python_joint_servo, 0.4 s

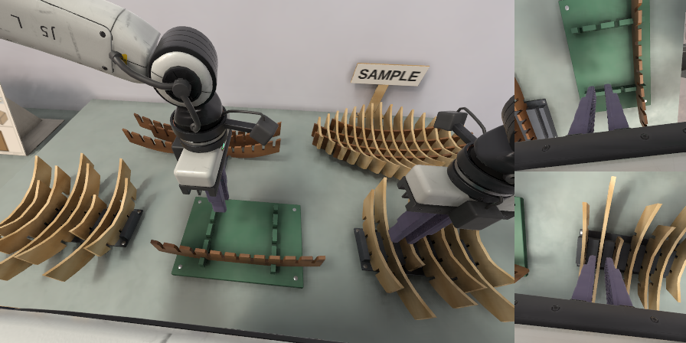R joints 109 65 -107 134 -84 85 -113, 325 -246 87, 0 0 -100, 0 -100 0, 17. L joints 125 27 -121 120 -67 65 -11, 356 99 102, 0 0 -100, -100 0 0, 17. Torso joints 363. Base. Camera 145 7 466, 62 6 -78, 9 -100 0
right.servo_j([1.904, 1.136, -1.866, 2.332, -1.459, 1.481, -1.971])
right.gripper.move(0.017)
left.servo_j([2.182, 0.472, -2.109, 2.095, -1.174, 1.128, -0.185])
left.gripper.move(0.017)
torso.move(0.363)
base.move(0.000, 0.000, 0.000)

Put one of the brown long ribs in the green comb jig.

right.servo_j([1.903, 1.135, -1.866, 2.332, -1.460, 1.480, -1.971])
left.servo_j([2.109, 0.527, -2.145, 1.830, -1.172, 1.207, -0.473])
